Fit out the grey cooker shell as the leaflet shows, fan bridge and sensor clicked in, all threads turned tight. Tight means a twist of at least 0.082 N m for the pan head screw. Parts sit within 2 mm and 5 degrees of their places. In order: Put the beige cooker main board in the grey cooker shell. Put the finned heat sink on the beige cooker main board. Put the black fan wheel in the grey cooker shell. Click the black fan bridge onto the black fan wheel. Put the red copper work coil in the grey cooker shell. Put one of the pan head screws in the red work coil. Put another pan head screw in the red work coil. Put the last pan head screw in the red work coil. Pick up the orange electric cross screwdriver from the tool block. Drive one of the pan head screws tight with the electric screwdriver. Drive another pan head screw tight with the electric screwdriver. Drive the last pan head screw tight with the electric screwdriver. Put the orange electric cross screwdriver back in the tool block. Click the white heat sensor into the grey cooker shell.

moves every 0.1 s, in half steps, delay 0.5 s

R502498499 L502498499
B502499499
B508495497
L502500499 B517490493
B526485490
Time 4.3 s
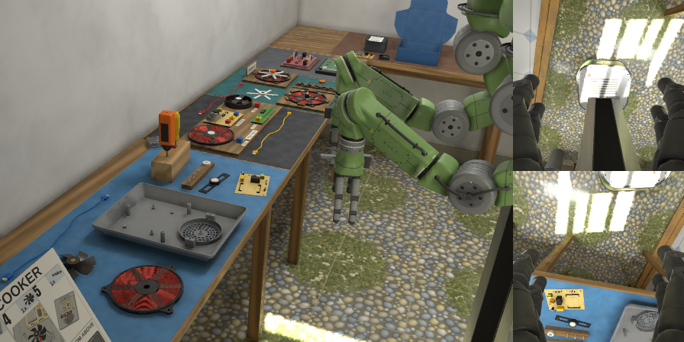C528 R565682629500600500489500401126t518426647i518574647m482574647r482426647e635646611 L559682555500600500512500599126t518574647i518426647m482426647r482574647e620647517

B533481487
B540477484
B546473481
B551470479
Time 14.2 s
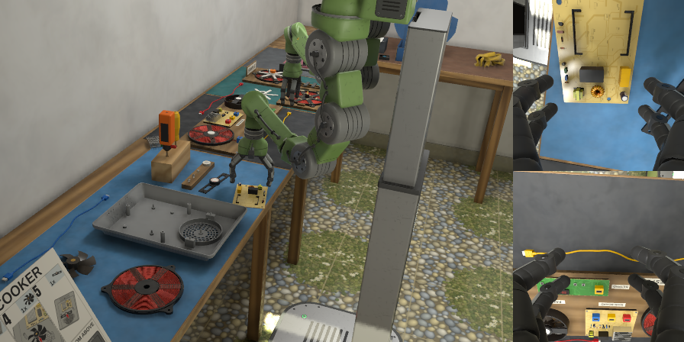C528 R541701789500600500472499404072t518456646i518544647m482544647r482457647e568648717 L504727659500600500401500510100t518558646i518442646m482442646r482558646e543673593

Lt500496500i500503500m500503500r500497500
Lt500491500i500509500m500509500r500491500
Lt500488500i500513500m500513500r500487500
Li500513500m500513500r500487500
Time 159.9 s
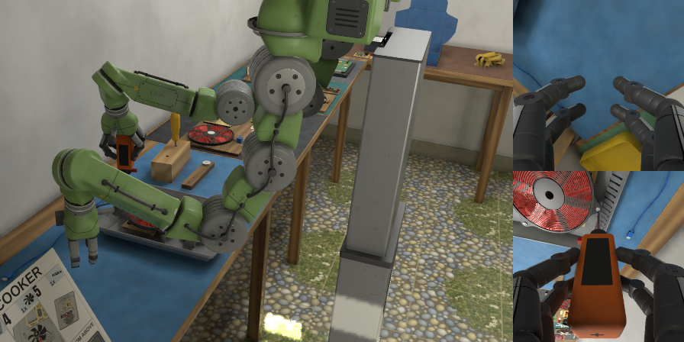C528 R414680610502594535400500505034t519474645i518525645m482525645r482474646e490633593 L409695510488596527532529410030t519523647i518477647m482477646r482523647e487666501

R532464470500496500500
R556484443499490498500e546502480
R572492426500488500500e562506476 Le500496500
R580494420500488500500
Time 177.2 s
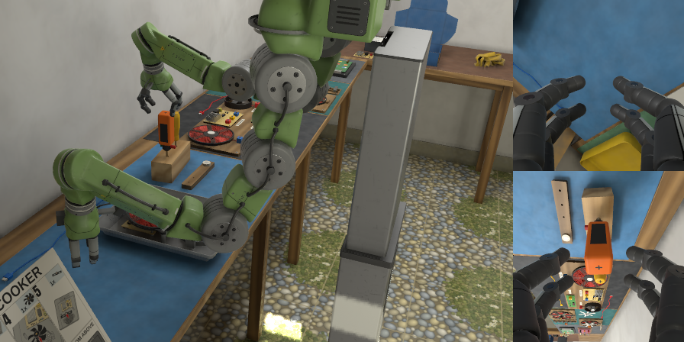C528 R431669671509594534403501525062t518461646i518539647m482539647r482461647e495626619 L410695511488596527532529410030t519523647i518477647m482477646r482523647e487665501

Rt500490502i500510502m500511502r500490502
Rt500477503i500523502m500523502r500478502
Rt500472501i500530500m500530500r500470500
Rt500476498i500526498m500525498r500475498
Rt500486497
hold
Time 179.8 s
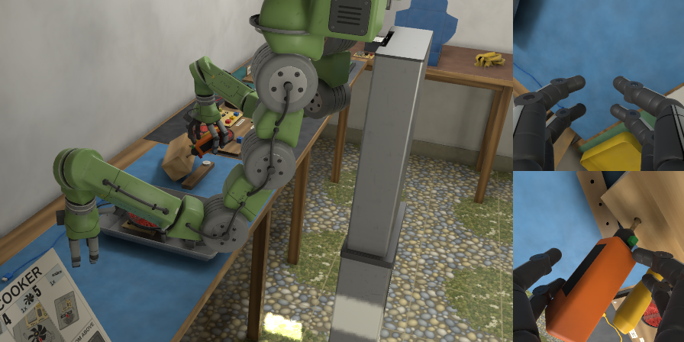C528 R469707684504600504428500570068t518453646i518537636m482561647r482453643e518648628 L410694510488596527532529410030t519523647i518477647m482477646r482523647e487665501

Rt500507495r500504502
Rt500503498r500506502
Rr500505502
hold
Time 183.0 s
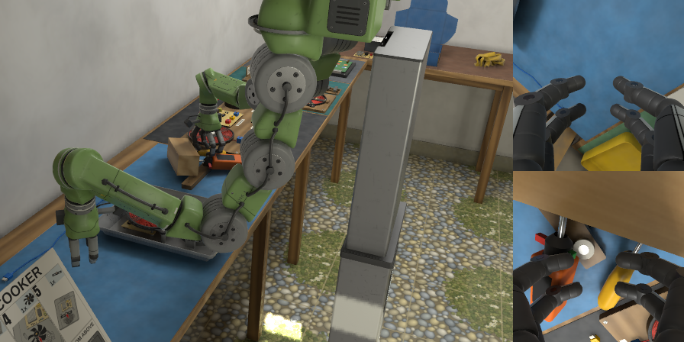C528 R466722700500600496438503579041t518468632i518525630m482525631r482473632e512644641 L409694511488596526532529410030t519523647i518477647m482477646r482523647e487665501

R502458499t500502499
R503444496t500500498 L504498495
R503436494
R502436495
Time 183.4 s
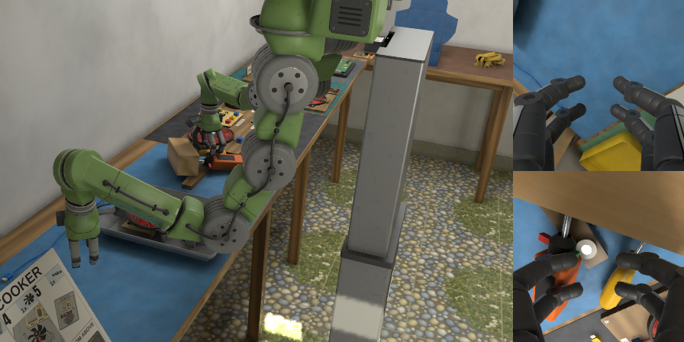C528 R466721699499600497438501578036t518473633i518525630m482525631r482474631e513645640 L410694510488596527532529410030t519523647i518477647m482477646r482523647e487665501

R500436496
R501438497
R501438497
R502446499
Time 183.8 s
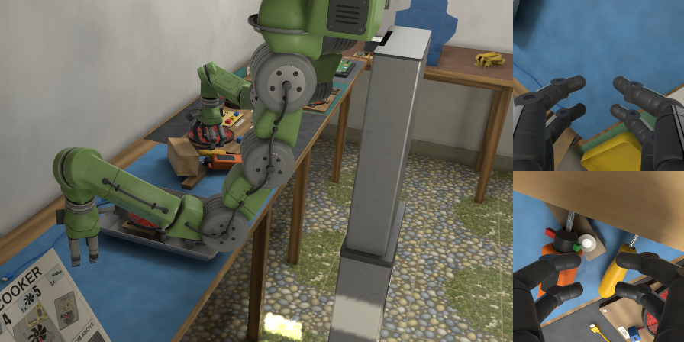C528 R466712700499600499438500578034t518475632i518525630m482525631r482474631e514644638 L410694511488596526532529410030t519523647i518477647m482477646r482523647e487665501

R503456496
R503472496500500500500
hold
hold
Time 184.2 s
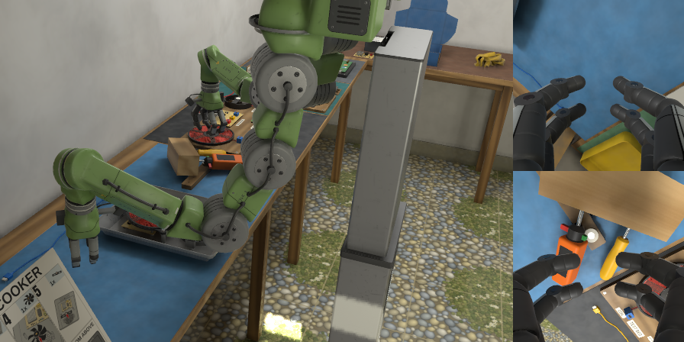C528 R466699699499600499437500578034t518475631i518525630m482525631r482474631e514641638 L409694511488596527532529410030t519523647i518477647m482477646r482523647e487665501

hold
R502498499t500499500i500501501
Rt500493506i500507507m500507506r500493506
Rt500481513i500523515m500522515r500478515
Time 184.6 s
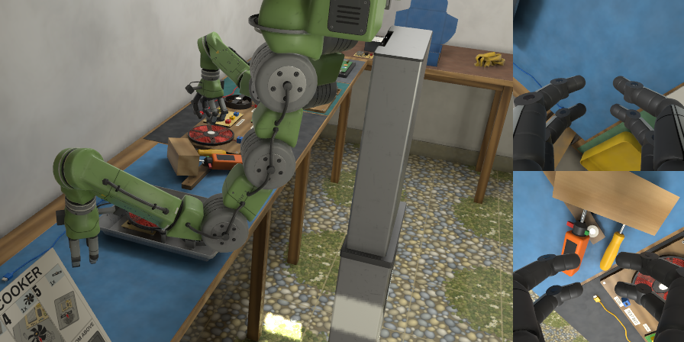C528 R466691699498600499437500578034t518475631i518525630m482525631r482474631e514639638 L410694511488596527532529410030t519523647i518477647m482477646r482523647e487665501

Rt500464516i500534516m500534516r500466516
Rt501463510i500537510m500537510r500463510
Rt501472503i500529502m500529502r500471502
Rt500485499
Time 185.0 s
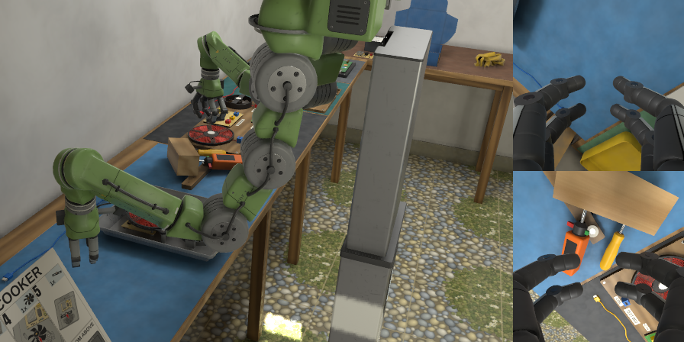C528 R466691699499600499437500578035t518474631i518525631m482525631r482474631e514638638 L409694511488596526532529410030t519523647i518477647m482477646r482523647e487665501

Rt500493499
hold
R505496497501502502500t500504500i500497500m500497500r500503500
R520488492502510508500t500510500i500491500m500491500r500509500
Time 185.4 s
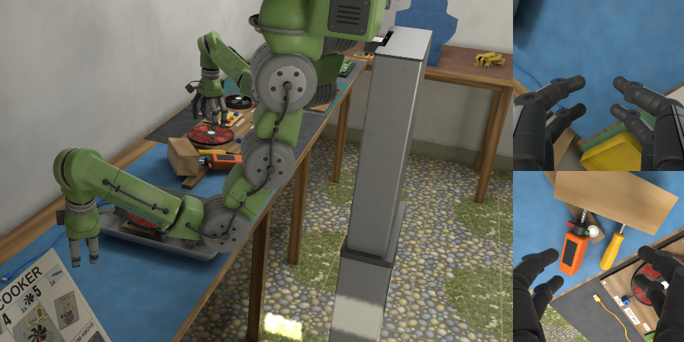C528 R466691699499600499437500578111t518436648i518563648m482563648r482437648e514638638 L410694511488596527532529410030t519523647i518477647m482477646r482523647e487665501

R539480484503518514500t500512500i500488500m500488500r500512500
R559472475503526523500t500510499i500489499m500489499r500510499
R571464472503532528500t500507499i500489499m500489499r500510499e569534443
R573464471503534528500t500505500i500489500m500489500r500511500e566528440
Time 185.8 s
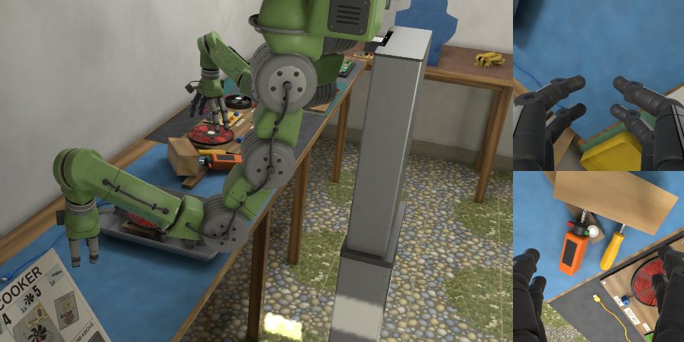C528 R466691699498600499438500578126t518426647i518574647m482574647r482426647e514639638 L410694511488596527532529410030t519523647i518477647m482477646r482523647e487665501

R563468474503530523500t500505500i500488500m500488500r500512500
R548478479503524519500t500506500i500487500m500487500r500512500
R532486488500516513500t500507500i500488500m500488500r500512500
R517494493498508505500t500508500i500495500m500495500r500505500
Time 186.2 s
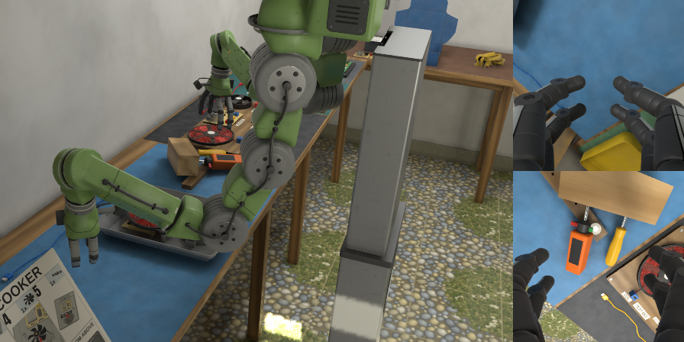C528 R475686695485599503451490587105t518440647i518561647m482561647r482439647e526645629 L409694511488596527532529410030t519523647i518477647m482477646r482523647e487665501

Rt500508500i500495500m500495500r500505500
R502500499500500500500t500509500r500504500
Rt500498500r500503500
Rt500512499i500477496m500477496r500523496
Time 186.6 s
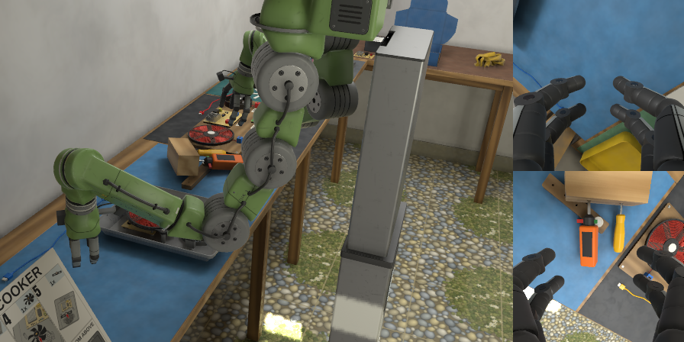C528 R487680691470595511472481594084t518446647i518547646m482546646r482452647e535650619 L410694510488596527532529410030t519523647i518477647m482477646r482523647e487665501

Rt500503500i500499500m500499500r500501500 L502500499
R502508499t500513499i500487498m500487498r500514498e498506501 L502508499e498510501
R502522499t500499500i500511501m500511501r500490501e498522501 L502522499e498524501
R502536499t500498500i500508501m500508501e500536500 L502536499e500536500
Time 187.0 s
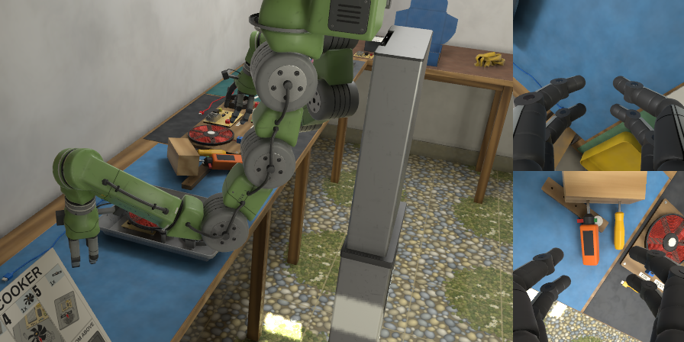C528 R488679690469594511474481595069t518456647i518541646m482541646r482459647e536650618 L409694511488596526532529410030t519523647i518477647m482477646r482523647e487665501

R500546500r500490501e500542500 L502548499e503542501
R502550499e499546498 L502552499e503544501
R502546499m500502500e500546500 L502546499e500544500
R502540499e500544500 L502540499e498544501
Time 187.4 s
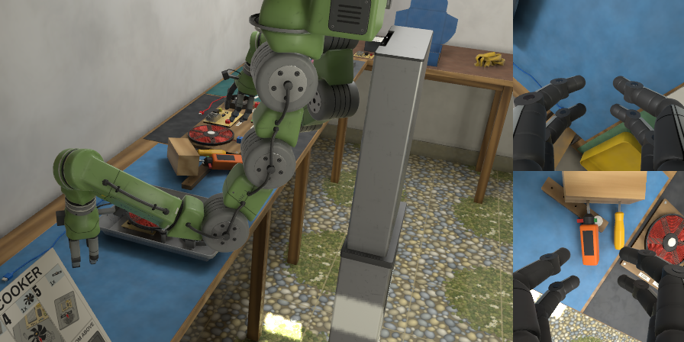C528 R488681690469595511474481595050t518464646i518530645m482530645r482470646e536652618 L410696511488596527532529410030t519523647i518477647m482477646r482523647e487667501

R501540497e500544500 L502540499e498544501
R501542497e500544500 L502542499e498544501
R502544499e500544500 L502542499e500544500
R502542499e500544500 L502542499e498542501
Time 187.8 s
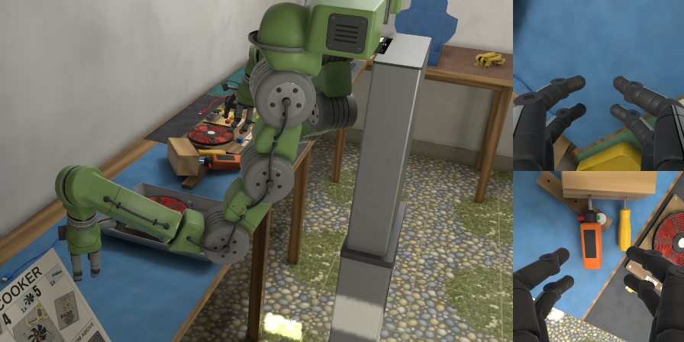C528 R488691690469595511474481595063t518460646i518539647m482539647r482461646e536662618 L410706511488596527532529410030t519523647i518477647m482477646r482523647e488677501

R502538499e499542503 L501538497e497542499
R502528499e497536504 L502530499e495540498
R502514499e499520503 L502514499e496524500
Re498506501
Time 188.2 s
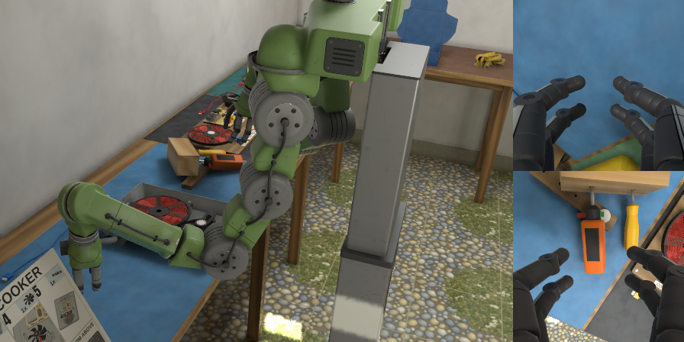C528 R488701690469595511474481595063t518460646i518540647m482540647r482460647e536671618 L410716511488596527532529410030t519523647i518477647m482477646r482523647e488686501

hold
hold
hold
R494524501504500498500
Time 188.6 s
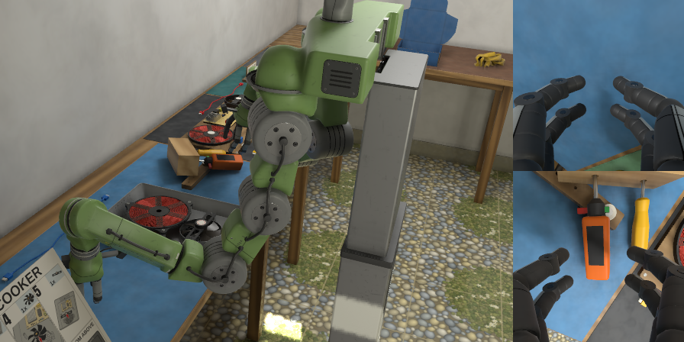C528 R488708690469595511474481595063t518460646i518540647m482540647r482460647e536679618 L410723511488596527532529410030t519523647i518477647m482477646r482523647e487694501

R487548500506500499500
R481560503508502498500
R482560505506502499500
R485552506
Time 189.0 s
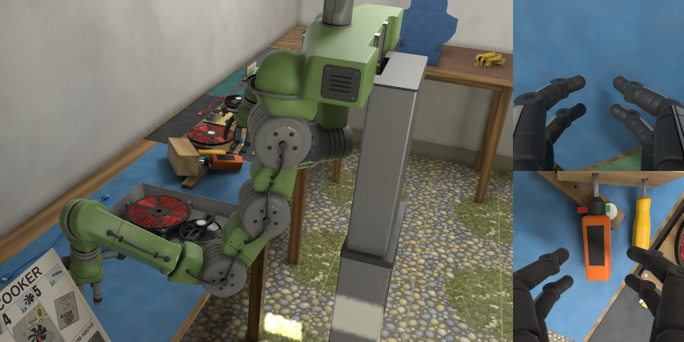C528 R488708690469595511474481595063t518460646i518540647m482540647r482460647e536679618 L410723511488596527532529410030t519523647i518477647m482477646r482523647e487694501

R491538505
R495518503
R499506498
hold
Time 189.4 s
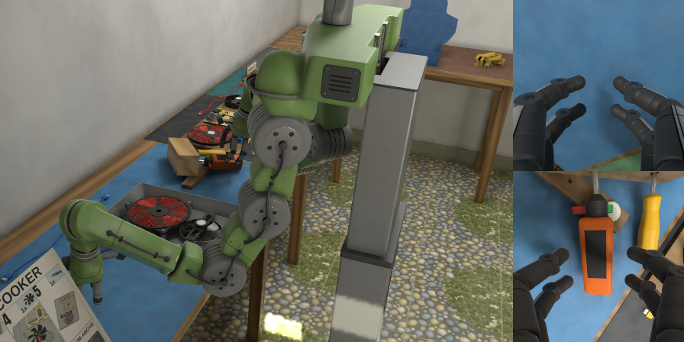C528 R484720691471594515474477594064t518460646i518540647m482540647r482460647e535683616 L410723511488596527532529410030t519523647i518477647m482477646r482523647e487694501

hold
Rt500503500i500497500m500497500r500503500
Rt500508500i500492500m500492500r500508500
Rt500512500i500488500m500488500r500512500
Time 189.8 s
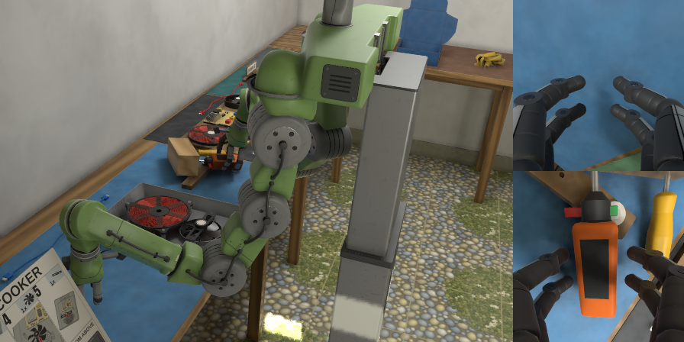C528 R483725692471594515474477594064t518460646i518540647m482540647r482460647e535685616 L410723511488596527532529410030t519523647i518477647m482477646r482523647e487694501

Rt500512500i500488500m500488500r500512500
Rt500512500i500488500m500488500r500512500
Rt500505499i500492499m500492499r500508499
Rt500520492i500470488m500470488r500529488
Rt500535481i500451471m500451471r500547472
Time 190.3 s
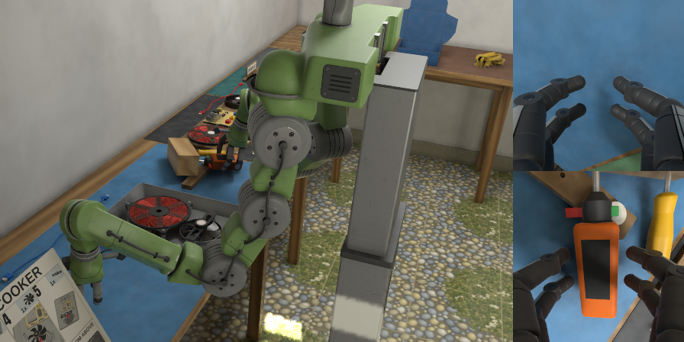C528 R483725692471594515474477594055t518465647i518536647m482536647r482464647e535685616 L410723511488596527532529410030t519523647i518477647m482477646r482523647e487694501

Rt500542476i500445461m500444461r500554462
Rt500540477m500445463r500553464
hold
Rm500445463
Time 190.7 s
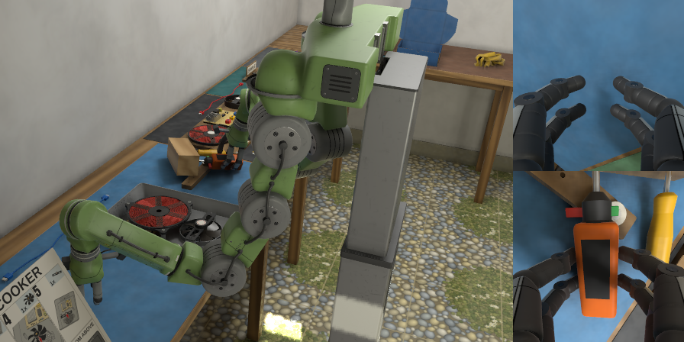C528 R483725692471594515474477594037t518474647i518527647m482527647r482474647e535685616 L410723511488596527532529410030t519523647i518477647m482477646r482523647e487694501

hold
hold
hold
hold
hold
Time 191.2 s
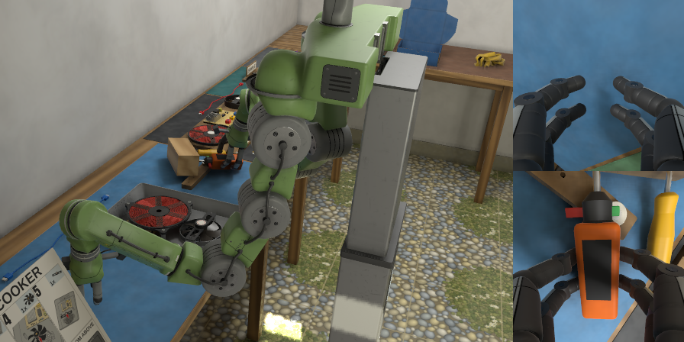C528 R483725692471594515474477594035t518476645i518526646m482527646r482476645e535685616 L410723511488596527532529410030t519523647i518477647m482477646r482523647e487694501

hold
R502494499504500498500
R502490499507500496500
R501482497511502494500
R499478498514502493500
R498474496519502490500
R495472496521500489500t500539478m500445462r500551466
R494472492522500491500
R492468493524500490500
R489468492526500489500
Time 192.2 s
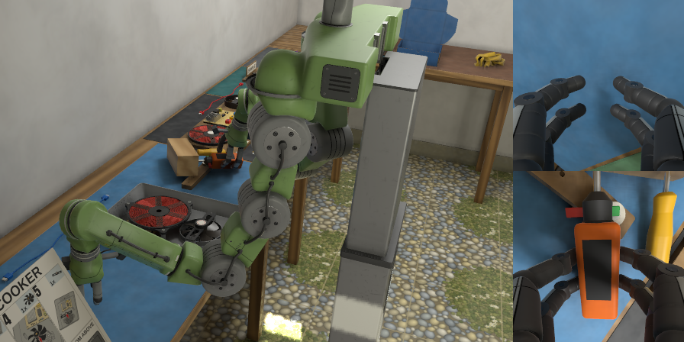C528 R482723692474594521474472592035t518475645i518526646m482527646r482476645e535685613 L410723511488596526532529410030t519523647i518477647m482477646r482523647e487694501

R489470492526498489500
R489474492524498490500
R489476492524498490500
R488476490523498488500
